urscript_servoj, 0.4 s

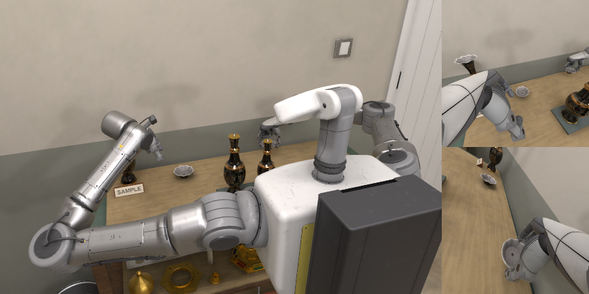R joints 77 52 -73 81 98 -49 -13, 773 -180 859, 0 -1 -100, 58 81 0, 38, tips 12 13 134, 16 86 135, 7 47 72, -11 44 64. L joints 21 74 8 133 85 -76 62, 531 318 1035, 0 -50 -87, -100 0 0, 30, tips 14 -19 122, 16 -83 124, 7 -47 80, -11 -44 71. Torso joints 605. Base. Camera -466 381 1593, 85 -23 -48, -27 -96 -3
servoj([1.3423, 0.9035, -1.2792, 1.4155, 1.7038, -0.8530, -0.2303]) # right
rq_move(163) # right
set_thumb([0.012, 0.013, 0.134]) # right
set_index([0.016, 0.086, 0.135]) # right
set_middle([0.007, 0.047, 0.072]) # right
set_ring([-0.011, 0.044, 0.064]) # right
servoj([0.3732, 1.2964, 0.1395, 2.3263, 1.4812, -1.3314, 1.0818]) # left
rq_move(182) # left
set_thumb([0.014, -0.019, 0.122]) # left
set_index([0.016, -0.083, 0.124]) # left
set_middle([0.007, -0.047, 0.080]) # left
set_ring([-0.011, -0.044, 0.071]) # left
set_torso([0.605])
set_base([0.000, 0.000, 0.0000])

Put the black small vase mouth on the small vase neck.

servoj([1.3946, 0.9807, -1.1747, 1.5777, 1.8474, -1.0126, -0.3747]) # right
rq_move(199) # right
set_thumb([0.013, 0.024, 0.133]) # right
set_index([0.017, 0.076, 0.134]) # right
set_middle([0.007, 0.048, 0.068]) # right
set_ring([-0.011, 0.046, 0.061]) # right
rq_move(181) # left
set_ring([-0.011, -0.043, 0.071]) # left
